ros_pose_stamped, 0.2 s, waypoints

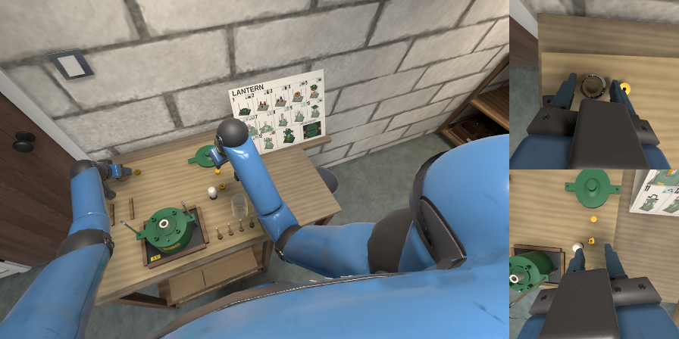R 547 -90 208, 37 10 -93, 25 -97 0, 39. L 762 306 45, 52 -9 -85, -15 -99 1, 64. Base. Camera 97 -26 815, 52 -20 -83, -36 -93 0
right_pose: {position: {x: 0.5466, y: -0.0897, z: 0.2076}, orientation: {x: -0.973, y: -0.123, z: -0.191, w: 0.025}}
right_gripper: {position: 0.0393}
left_pose: {position: {x: 0.7619, y: 0.3063, z: 0.0452}, orientation: {x: 0.958, y: -0.073, z: 0.275, w: 0.024}}
left_gripper: {position: 0.0639}
base: {forward: 0.0000, left: 0.0000, turn_left: 0.000}

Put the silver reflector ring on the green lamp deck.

right_pose: {position: {x: 0.5466, y: -0.0896, z: 0.2076}, orientation: {x: -0.973, y: -0.123, z: -0.191, w: 0.026}}
left_pose: {position: {x: 0.7624, y: 0.3064, z: 0.0418}, orientation: {x: 0.958, y: -0.073, z: 0.275, w: 0.023}}
base: {forward: 0.0000, left: 0.0001, turn_left: 0.000}
